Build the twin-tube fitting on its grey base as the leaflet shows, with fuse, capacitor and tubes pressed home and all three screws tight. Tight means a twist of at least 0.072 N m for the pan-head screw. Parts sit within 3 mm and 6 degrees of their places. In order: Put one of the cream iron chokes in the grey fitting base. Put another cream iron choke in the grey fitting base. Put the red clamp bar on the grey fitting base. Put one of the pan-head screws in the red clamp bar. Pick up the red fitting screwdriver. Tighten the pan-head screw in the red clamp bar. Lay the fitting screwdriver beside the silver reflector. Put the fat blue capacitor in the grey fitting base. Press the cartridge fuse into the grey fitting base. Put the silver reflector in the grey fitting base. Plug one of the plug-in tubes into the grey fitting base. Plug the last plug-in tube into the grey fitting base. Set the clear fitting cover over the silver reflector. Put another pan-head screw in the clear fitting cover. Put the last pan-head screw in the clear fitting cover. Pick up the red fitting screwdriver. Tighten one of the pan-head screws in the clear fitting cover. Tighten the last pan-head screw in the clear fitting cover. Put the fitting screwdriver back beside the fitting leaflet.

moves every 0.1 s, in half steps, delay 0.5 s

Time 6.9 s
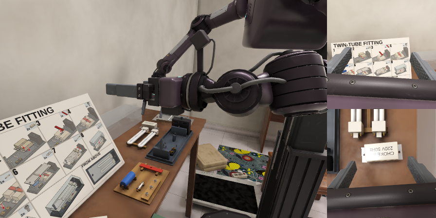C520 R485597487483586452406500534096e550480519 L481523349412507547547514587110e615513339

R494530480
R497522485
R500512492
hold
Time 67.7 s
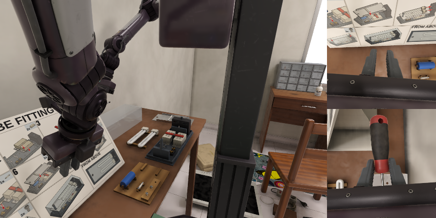C520 R429566438472586457407488536027e491462517 L444574344464591522552500586018e487459273

hold
hold
hold
hold
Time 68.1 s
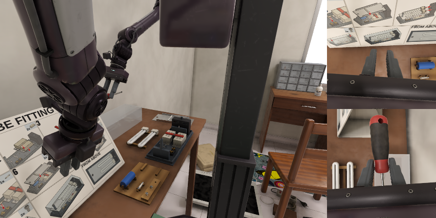C520 R440557448472586457407488536027e505458524 L444574344464591522552500586018e487459273

hold
R504500501
hold
hold
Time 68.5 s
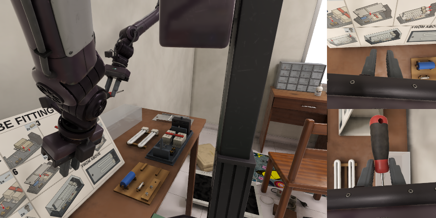C520 R440557449472586457407488535027e505458524 L444574344464591522552500586018e487459273

hold
B499499499
B491496493
B478489482
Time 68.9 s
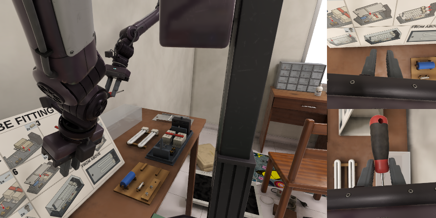C520 R440557449472586457407488535027e505458524 L444574344464591522552500586018e487459273

B465483471
B458480466
B459481466
B466484472
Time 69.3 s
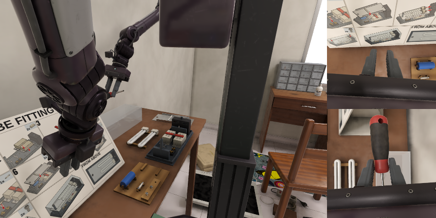C520 R441558449472586457408488536027e507458525 L444574345464591523552499585018e487459274

B480490484
hold
hold
hold
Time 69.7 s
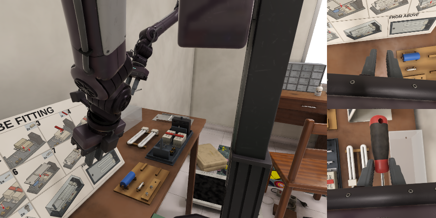C520 R464557460468586460411488544027e531458529 L458573355466590525559500581018e493458279

hold
hold
hold
hold
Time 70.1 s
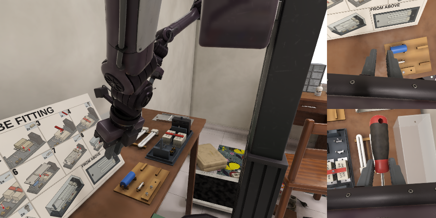C520 R475557464466586461413487548027e548458530 L465573360467590527563500578018e497459284

hold
hold
hold
R503486478486498507500 L503480523508498491534
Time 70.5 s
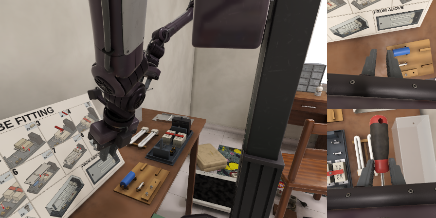C520 R473557464467586461413488547027e547458530 L463574359467591527563500578018e496459284

R505470458473496513500 L506460550516496481500
R506464452468494516500 L504454560519494475500
R502466453466494515500 L499454563520494474500
R498466453466494515500 L495452564520494474500
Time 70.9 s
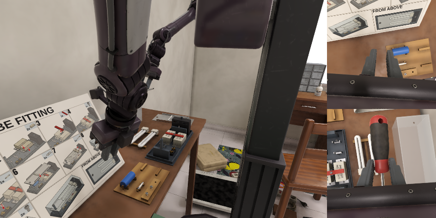C520 R473558464467586461413488547027e547458530 L463574359467591527563500578018e496459284

R497466454468496518500 L495450564520494474500
R500466453468496518500 L501446564520494474500
R503466458468496516500 L507444563520496472500
R503478474481498510500 L507444563518496471500
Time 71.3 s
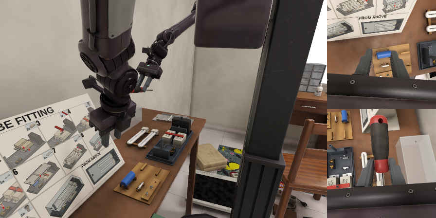C520 R473551454460571442412489547027e553461532 L463565372481590538557478579048e495459284

R504492493 L503444564518496471500
R502498498498498500500 L501444566518496471500
L499446563518496471500
R502500500500500500500 L501446564518496471500
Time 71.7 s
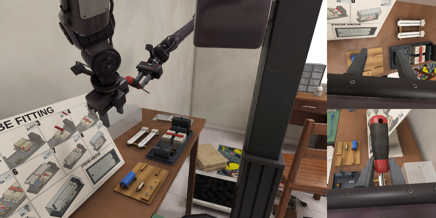C520 R472545445456552427412490546027e556465532 L463555384496587550548458577052e490460286

L501446564516496471500
L503446564516496471500
L503450566516496473500
L507466565513498476500
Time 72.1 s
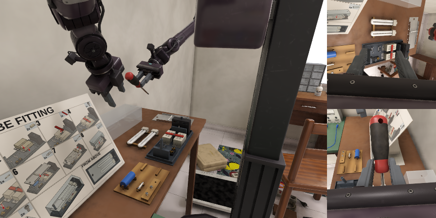C520 R472543443455546424412490546027e556467531 L463541400515577563532436570052e481461292

R502498500 L510482561510500482500
L508492539506500491500
hold
hold
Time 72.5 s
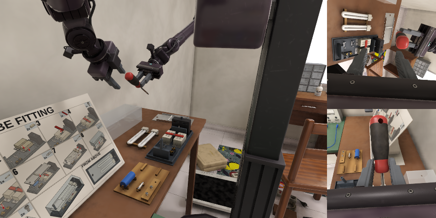C520 R473543443455547424412490546027e556467532 L463529415528564572514423562052e473462298

hold
hold
hold
L500500498
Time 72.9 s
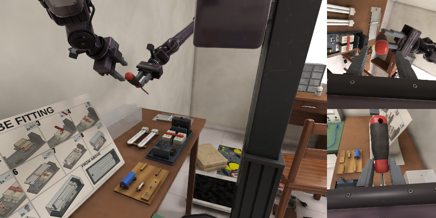C520 R472543443455547424412490546027e556467532 L464527424534558575507420559052e467464303

R500498498
hold
hold
hold
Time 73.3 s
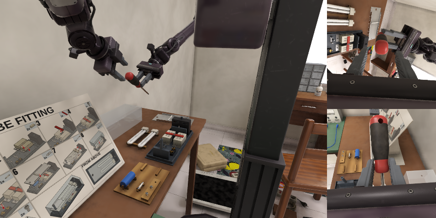C520 R473543443455547424412490546027e556467532 L464527423533557575507419559052e467464303

L512514521
L520530543500498500500
L522536552
L520534549
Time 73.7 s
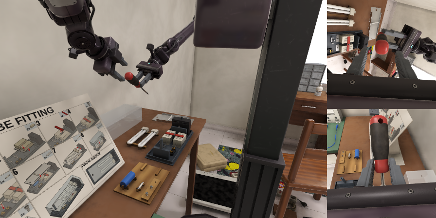C520 R472543442455547424412490546027e556467531 L464527423533558575507419559052e468464302

L520530541e473518541
L518524532e479512534
L511512517
hold
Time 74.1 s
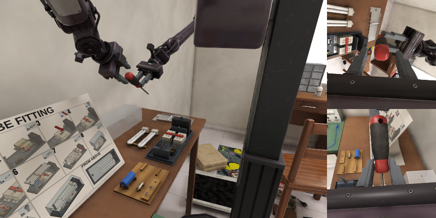C520 R472543442455547424412490546027e556467531 L466532429533557575507419559052e465466306

hold
L500498498500500500468
hold
L502500498
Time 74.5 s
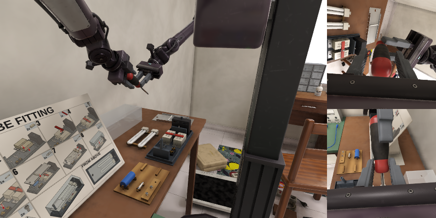C520 R472543443455547424412490546027e556467532 L470538438533557575507419559052e459470315

hold
hold
L502498498
hold
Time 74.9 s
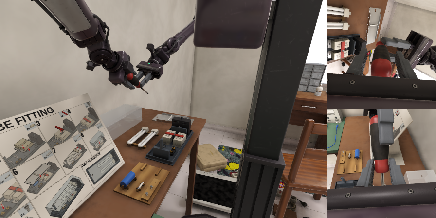C520 R472543442455547424412490546027e556467531 L470538438533557575507419559052e459470315

hold
hold
hold
R502500500500500500519
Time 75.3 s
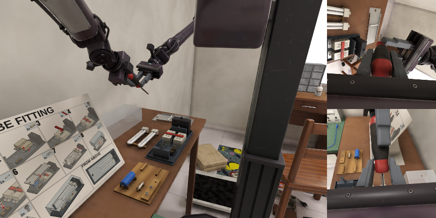C520 R472543443455547424412490546027e556467531 L470538438533557575507419559030e459470315

hold
hold
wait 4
R502498498
hold
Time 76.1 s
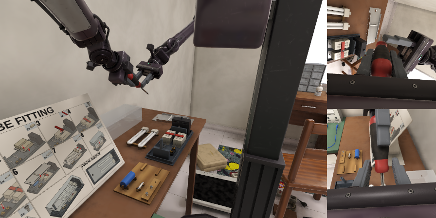C520 R472543443455547424412490546046e556467531 L470538438533558575507420559029e459470315

hold
R515488517
R525474538
R532466550
R536468553500502498500 L508498500498500500500
R535488548504506491500 L525506505487496501500
R530512541506512483500 L543512509474494505500
R525526536506518479500 L553514511468494506500
